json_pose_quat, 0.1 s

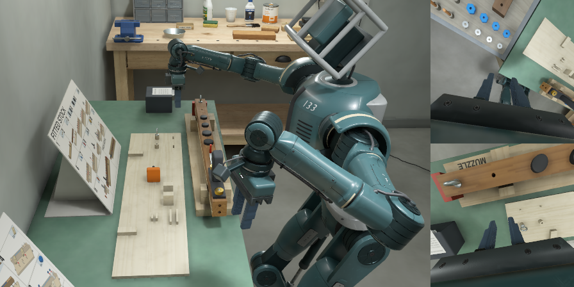R 457 -474 990, 0 0 -100, -3 100 0, 26. L 358 419 1113, 14 -7 -99, 28 -96 10, 36. Base. Camera 523 1261 1733, -11 -88 -47, -99 11 3
{"right": {"position": [0.457, -0.474, 0.990], "rotation": [0.001, 0.013, -1.000, -0.001], "gripper": 0.026}, "left": {"position": [0.358, 0.419, 1.113], "rotation": [0.043, 0.987, 0.143, 0.064], "gripper": 0.036}, "base": [0.000, 0.000, 0.000]}

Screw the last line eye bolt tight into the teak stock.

{"right": {"position": [0.471, -0.463, 0.982], "rotation": [0.001, 0.152, -0.988, -0.001]}}
